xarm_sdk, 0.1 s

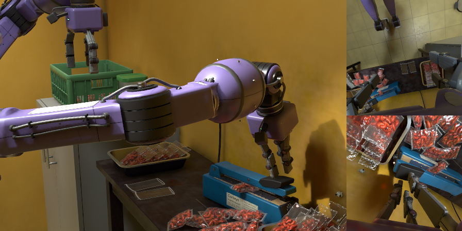R 848 -220 158, 36 16 -92, -40 91 0, 10. L 467 141 374, 0 0 -100, 0 100 0, 128. Camera 131 -1220 586, 38 89 -24, 92 -40 -2
right.set_servo_cartesian([847.8, -219.8, 158.2, 179.8, 23.3, -156.3])
right.set_gripper_position(67)
left.set_servo_cartesian([467.1, 140.6, 373.9, -180.0, 0.0, -180.0])
left.set_gripper_position(850)

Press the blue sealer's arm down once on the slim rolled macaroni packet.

right.set_servo_cartesian([847.6, -220.6, 150.0, 179.9, 23.1, -156.2])
left.set_servo_cartesian([467.7, 140.3, 373.7, -180.0, 0.0, -180.0])
